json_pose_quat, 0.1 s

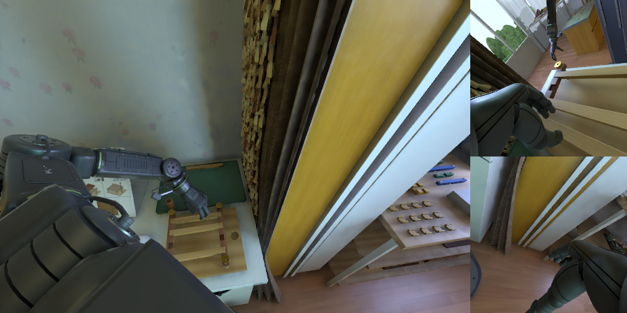R 222 -260 632, -9 -3 -100, 95 29 -10, 81, tips 13 -10 103, 18 89 104, 3 90 105, -11 90 102, -24 88 86. L 313 355 867, -2 -2 -100, -14 99 -2, 28, tips 12 -19 104, 20 -59 105, 5 -59 105, -8 -34 55, -18 -33 50. Base. Head 35 45. Camera 118 48 1494, 58 41 -70, 58 -81 0
{"right": {"position": [0.222, -0.260, 0.632], "rotation": [0.028, -0.593, -0.804, 0.040], "gripper": 0.081, "thumb": [0.013, -0.010, 0.103], "index": [0.018, 0.089, 0.104], "middle": [0.003, 0.090, 0.105], "ring": [-0.011, 0.090, 0.102], "little": [-0.024, 0.088, 0.086]}, "left": {"position": [0.313, 0.355, 0.867], "rotation": [0.009, 0.069, -0.998, 0.012], "gripper": 0.028, "thumb": [0.012, -0.019, 0.104], "index": [0.020, -0.059, 0.105], "middle": [0.005, -0.059, 0.105], "ring": [-0.008, -0.034, 0.055], "little": [-0.018, -0.033, 0.050]}, "base": [0.000, 0.000, 0.000], "head": [0.619, 0.779]}

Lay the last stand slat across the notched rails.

{"right": {"position": [0.223, -0.260, 0.632]}, "left": {"position": [0.355, 0.390, 0.867], "rotation": [0.002, 0.258, -0.966, 0.005], "thumb": [0.013, -0.018, 0.104], "little": [-0.018, -0.033, 0.049]}, "head": [0.617, 0.779]}
